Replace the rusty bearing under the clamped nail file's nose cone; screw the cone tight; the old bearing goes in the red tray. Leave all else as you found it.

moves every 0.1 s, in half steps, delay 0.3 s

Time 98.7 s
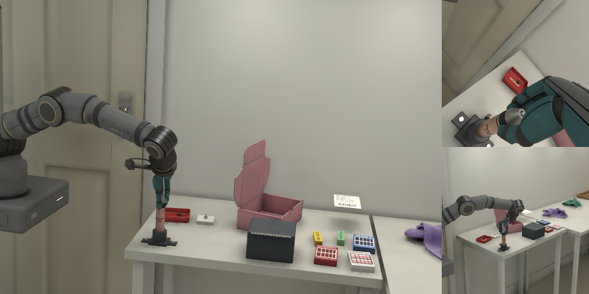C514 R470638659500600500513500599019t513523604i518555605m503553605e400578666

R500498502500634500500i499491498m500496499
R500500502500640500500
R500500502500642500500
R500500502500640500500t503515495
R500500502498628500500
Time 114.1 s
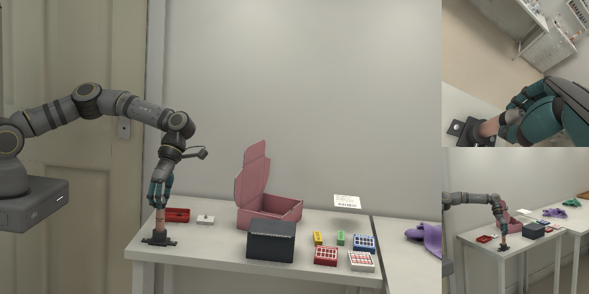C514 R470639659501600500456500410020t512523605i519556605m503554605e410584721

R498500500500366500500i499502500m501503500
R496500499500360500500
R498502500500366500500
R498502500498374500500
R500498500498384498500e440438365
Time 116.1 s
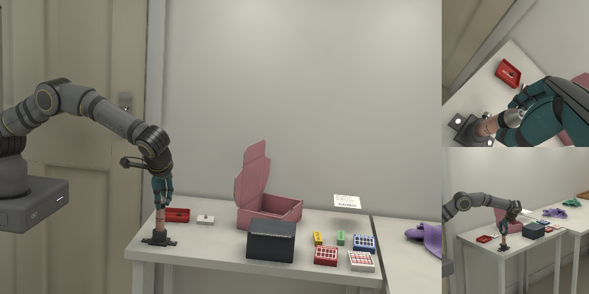C514 R470639658501600500512500599029t513518605i518560605m504560605e402580668

hold
Rt500506500i500495500m500495500
R500498500500504500500
Rt500506500i500495500m500495500
R500498498500506500500t500505500i500495500m500495500
R500498498500510500500t500504499i500497499m500499500
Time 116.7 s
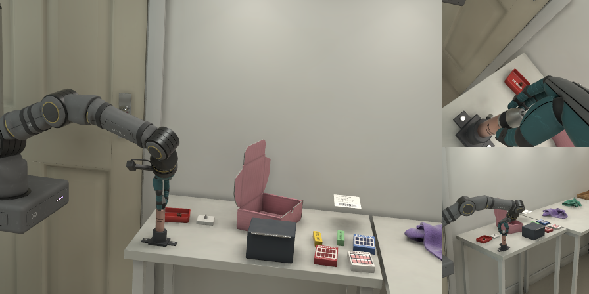C514 R469639658500600500505500600025t513521605i518557605m504558605e403581668

R500500500500518500500t501508497i500494498m500499499
R500500500500534498500t501510496i500492497m500498498
R500498500500556498500t501510497
R500498500500588498500t501512497i499491498m500496499
R500498500500616500500
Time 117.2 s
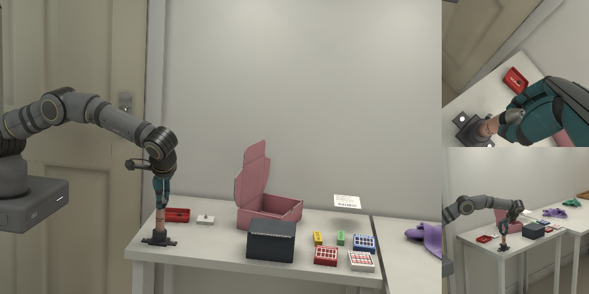C514 R470639658500600500513500599018t513524604i518555605m504554605e401578668

R500498500500634500500
R500498500500640500500t502514496i499491497
R500500500500642500500t502516495i499490496
R500500500500640500500
R500500500500626500500
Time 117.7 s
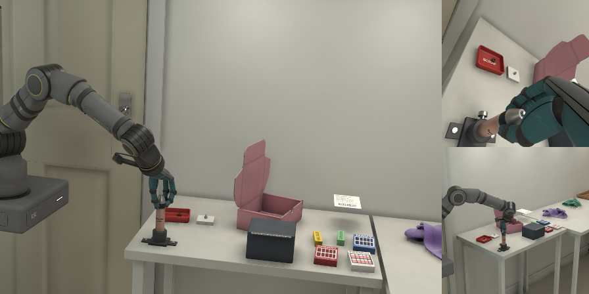C514 R470639659500600500575500566016t512524604i518554605m503553605e388560676

R500500498498612500500
R502500498498600500500
R502502498498596500500e529508609
R502502498500594498500
R502500498498596500500
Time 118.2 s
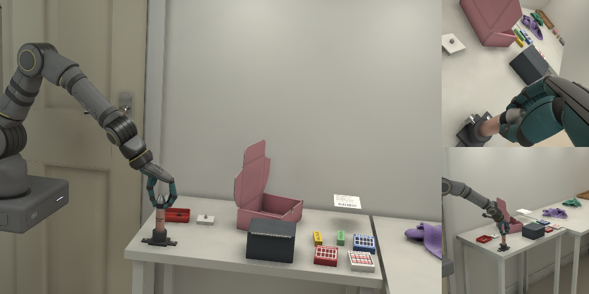C514 R469639659499600500598501478016t512526604i518554605m503554605e383553693

R502498498498610500500e563574646
R502496498498626502500
R502496498496638501500
R502498498496642501500
R502498498498642502500
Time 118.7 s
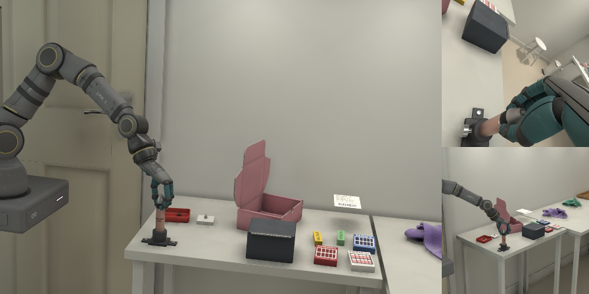C514 R470639659500600502558501419016t512525604i518554605m503553605e393563719

R500500498498636500500
R500500498500596502500t504515496i499489497m500495499
R498500498500552502500
hold
hold
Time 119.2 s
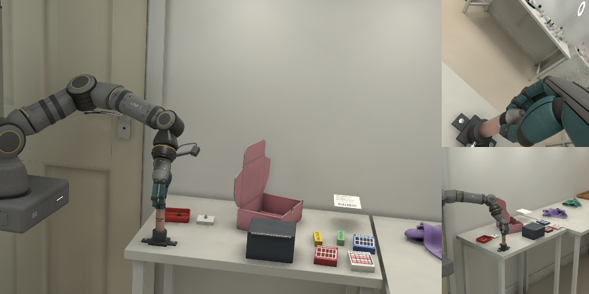C514 R470639659501600500463500407016t511525604i518554605m503554605e410585722

Rt504513496i499490497m501497498
Rt503513496
hold
hold
R500500498
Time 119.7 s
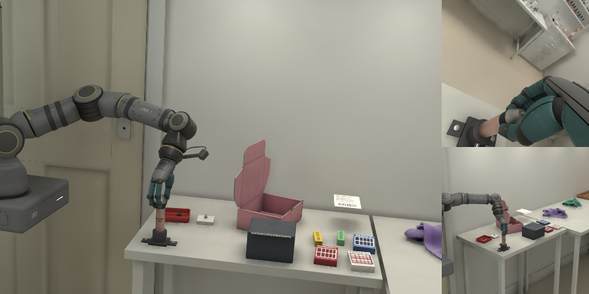C514 R470639659500600500451500413016t513525604i517554605m503553605e411587720

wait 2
Rt501507498i500495498m500498499
R498500498500496500500t501500500i500500501m500499500
R498500498500492500500t500499500i500501500m500501500
R498500498500484500500t500499500i500502500m500502500
R500500500500466500500t500499500m500503500
R500500500500444500500t500498500i500503500m500503500
R498498500500414500500t500495500i500504500m500504500
R498498498500390500500t500496500m500504500
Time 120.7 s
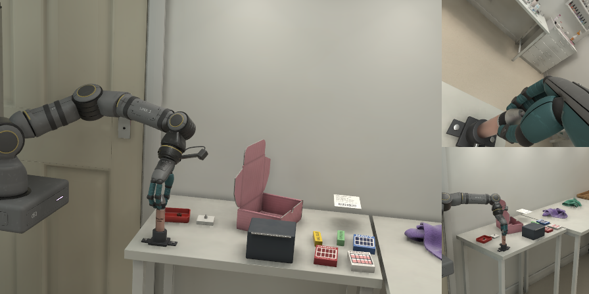C514 R470639658500600500456500410020t513522605i517556606m504555605e410585722

R498500498500374500500
R498502498500368500500
R498504500500368500500
R498504498500370500500
R500498500498380498500e434428356
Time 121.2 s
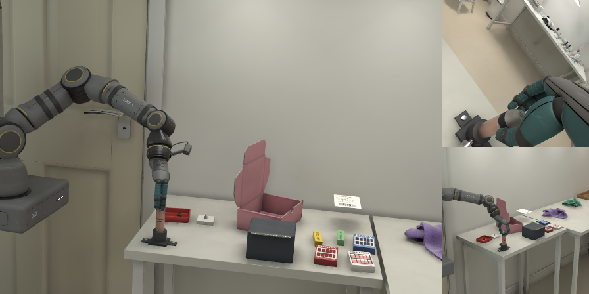C514 R470639658500600501523501403029t513518605i517560606m503560605e397568724

R502492498498390498500e447454365
R503490497498394498500e461478382
R503492497500390498500
R503494497500384498500
R505494497503376497500
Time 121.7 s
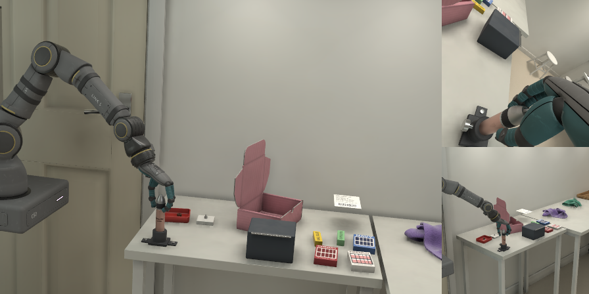C514 R469640659499600500590501457029t513518605i517560606m503560605e384553697

R505496497502370498500
R503498497504366499500
R501500496504372501500
R499502496504408501500
hold
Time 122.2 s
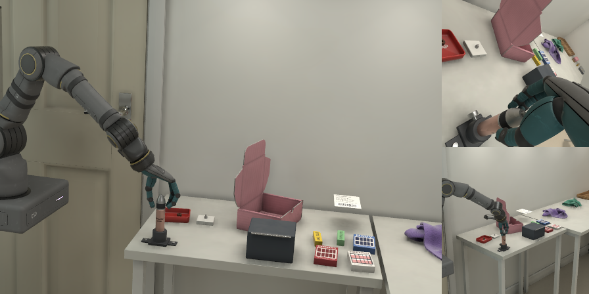C514 R470639659500600498591501541029t513518605i517560606m503560605e388559679

hold
R498500500500498500500
hold
hold
R500500500500502500500t500507500i500494500m500496500
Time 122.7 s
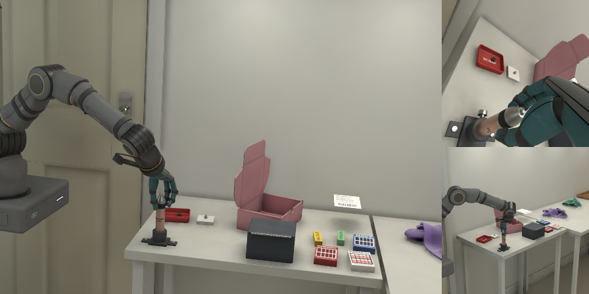C514 R470639658500600500560500580029t513518605i517560606m503560605e393566673

R500500500500504500500
R500500502500506500500i500494500m500496500
R500500500500506500500t500504500i500499500m500495501
R500500500500510500500t500500499m500496500
R500500500500516500500t501506498i500494498m500500499
R500500500500534500500t501512496i500489497m500499498
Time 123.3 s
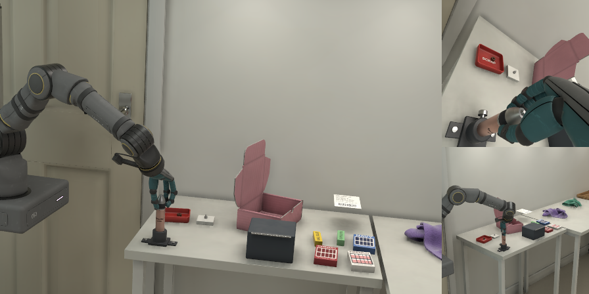C514 R470639658500600500562500578020t512524605i517556606m504555605e393565673

R500500500500554500500
R500500500500582500500t502512497
R500500500500598500500
R500500500500578498500t504512497
R500500500500544498500t504514496i499490497m500499500
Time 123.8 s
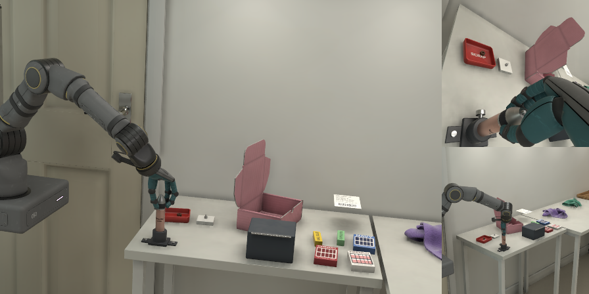C514 R470639658500600500582500558017t511525604i518554605m503554604e389560677

Rt505516496i499489497m500498500
Rt505516495i499489496
Rm500498499
Ri499488496
R500500500500512500500t505519494i499486496m500497499
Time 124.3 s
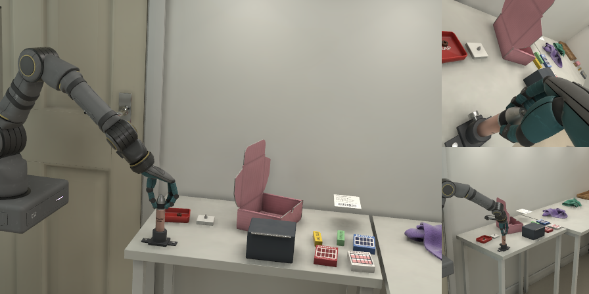C514 R470639658501600500596499526016t511525604i518554606m503553604e385556682

R500500500500532500500t505520493i499486495
R502500500500552500500
R502500500500562500500
R502500500500554500500t506520493
R502500500500534500500i498486495
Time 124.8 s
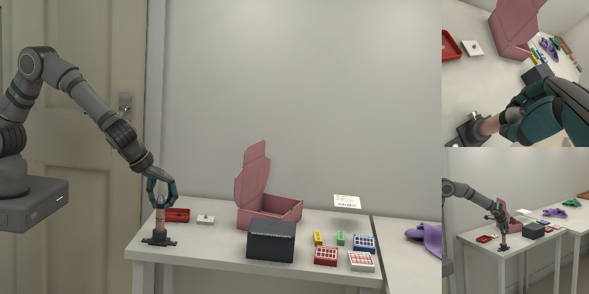C514 R469639658500600500599500512015t511525604i519554605m503553604e383555685

R502500500
hold
hold
hold
R500500500500520500500
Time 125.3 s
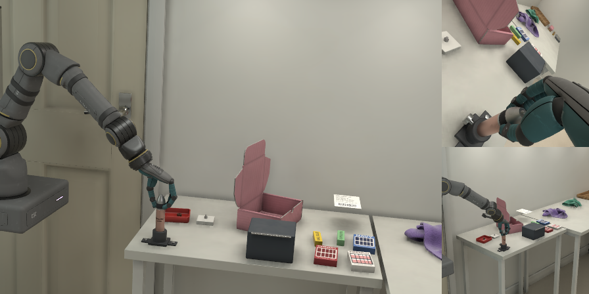C514 R469639658500600500599500488016t512525604i518554605m503552604e383553689

R500500500500542500500
R502500502500560500500
R502500500500562500500
R502500500500544500500
R502500500500524500500
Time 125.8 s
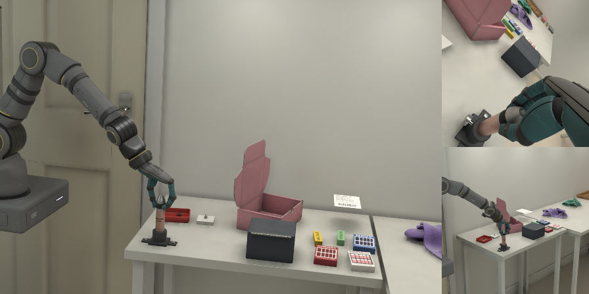C514 R469640658500600500595500470015t513525604i517555605m503552604e383553694

hold
hold
hold
R502502500500528500500
R502500498500550500500
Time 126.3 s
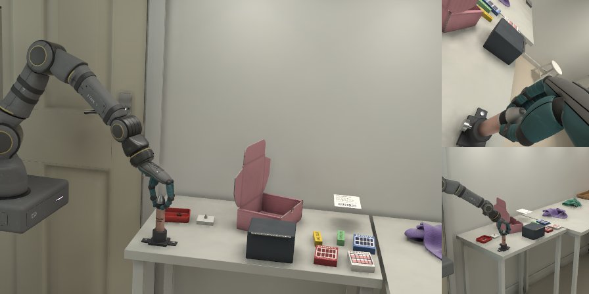C514 R469639659500600500588500452016t511525604i517555605m503553604e385554701

R502498500500550500500
Re519520552
Rt509519493m501496498
R502500498
hold
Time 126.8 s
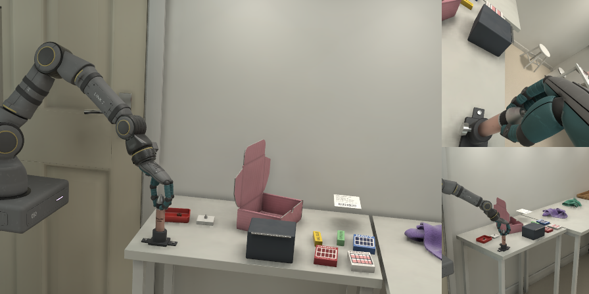C514 R469639659500600501574500433015t510526604i518554605m503553604e389557710

hold
R502500498500502500500t510530486i499479491m500493496
R502500498500506500500t511539478i499473487m500489495
R502500498500518500500t512539477i499472487m500489495
R502500498500530502500t512540476i499472486m500488495
R502500500500540502500
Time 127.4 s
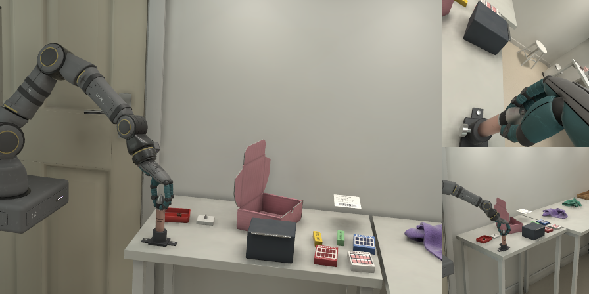C514 R469640659501600500573500432015t510526604i518554605m504552603e389557712

R502500500500546500500i499472486m501489495
R502498498500548500500
R502498498498546500500
R502498498498534500500t516539476
hold
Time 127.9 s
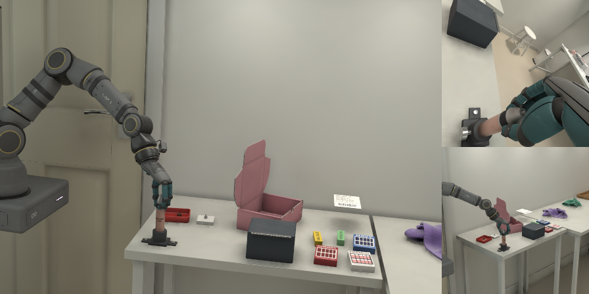C514 R469640659500600500556500417014t508526604i518553605m503552604e394564721

R500500498
hold
Rt519539476m500488494
hold
R500500498502508500500
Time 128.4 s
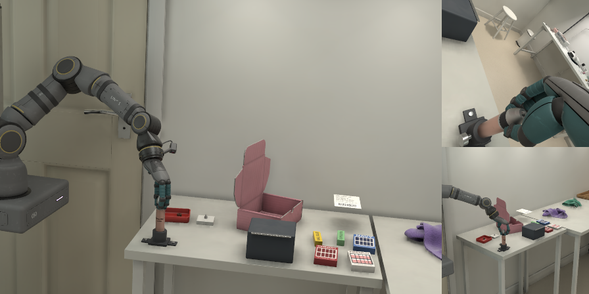C514 R470639659501600499540499408013t506527603i519553605m503553604e396568725

R500500498502520500500
R502500498500526500500t519540475i498472486
hold
hold
R500502498500504500500
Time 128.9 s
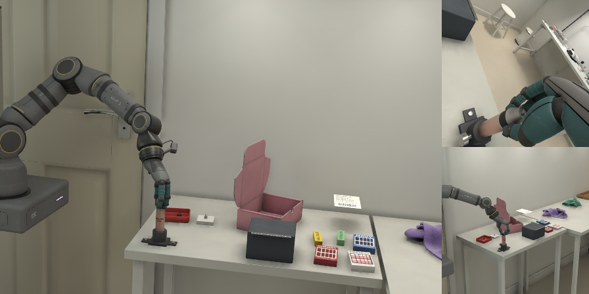C514 R469639659500600500535500406013t508527604i519553605m502551603e397570726

hold
Rt514539475i498471485
Rt512531484i498477490m502491496
R501500496t504511497i499492498m501497499
Rt500499500i501500500m500501500
R501498496t500499500i501501500
R500498498t501499500i500502500m499502500
R500496498t501499500i500502500m500502500
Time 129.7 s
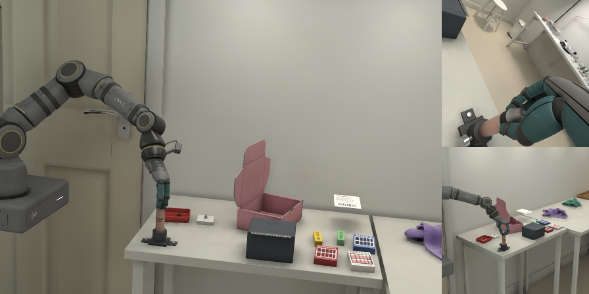C514 R470639659501600500529500404016t512525604i519554606m502553604e398571727

Rt501495499i500505499m500506500
R500496498t501488500i499510500m501512501
R500492498t501485500i499514500m501516501
R498472500t501484500i499516500m501518501
R498450500t500489500m501511500
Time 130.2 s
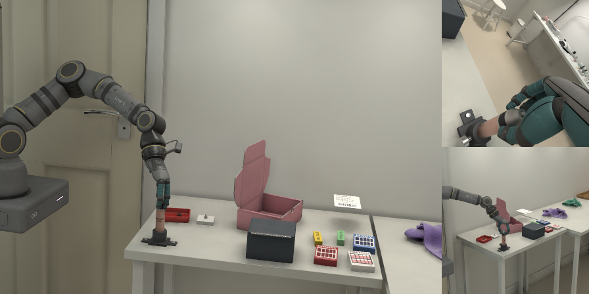C514 R470639659500600500528499404029t512519604i519560605m502560604e398571727

R489422502496498499500t500494500m501505500
R480406506491494496500i500501500
R460408515474486488500
R441420526459476481500
R425432532446470477500
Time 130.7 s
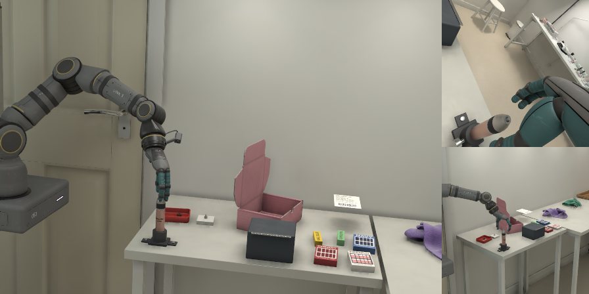C514 R469628659501600498530497404060t513503604i518576606m503576605e394567728

R421438533444468475500
R428446529450472478500
R441456524459476482500
R462472512474486488500
R483486504
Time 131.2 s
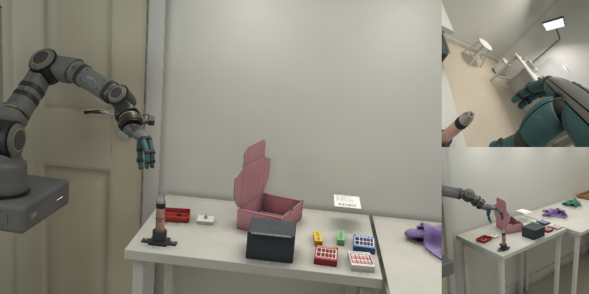C514 R455612664520592467544461419060t513503604i518575606m503576605e369567745

hold
hold
hold
hold
R500500498
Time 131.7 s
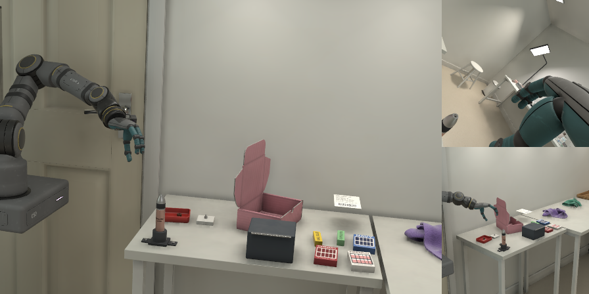C514 R451608666528586458546450427060t513503604i518575606m503576605e362571751

hold
hold
hold
hold
hold
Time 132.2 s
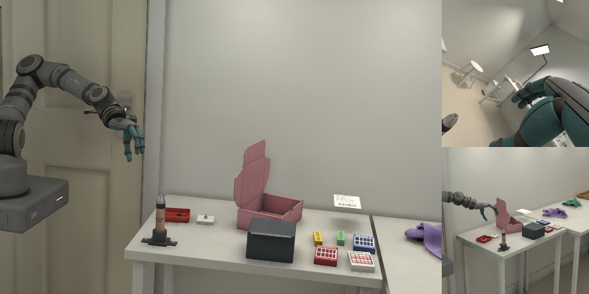C514 R451608666527586458546450427060t513503604i518575606m503576605e362571751

hold
hold
hold
hold
hold
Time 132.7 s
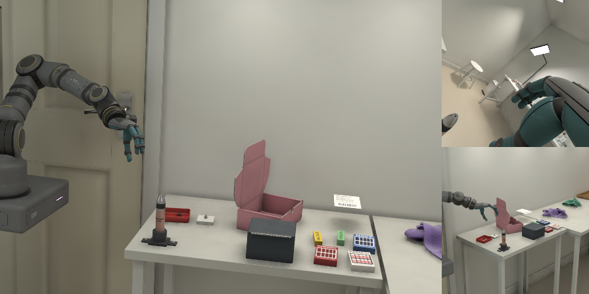C514 R451608666527586458546450427060t513503604i518575606m503576605e362571751

done
